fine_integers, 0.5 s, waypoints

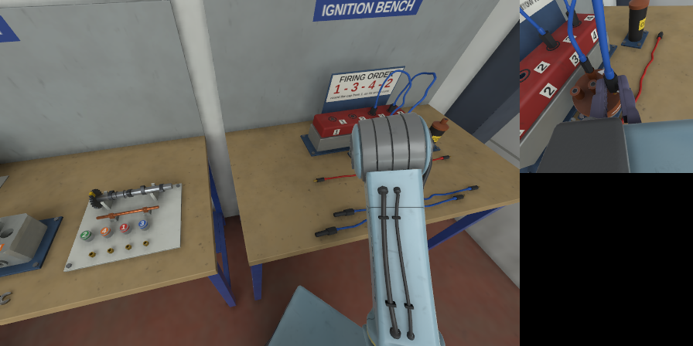R 741 174 141, 94 -20 -28, -20 -98 3, 15. Base. Camera 4 229 631, 54 36 -76, 56 -83 0
74056,17355,14060,23960,-2175,17859,1503,0,0,0

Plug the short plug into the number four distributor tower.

74487,24079,15808,23640,-2875,18048,0,0,-8,0
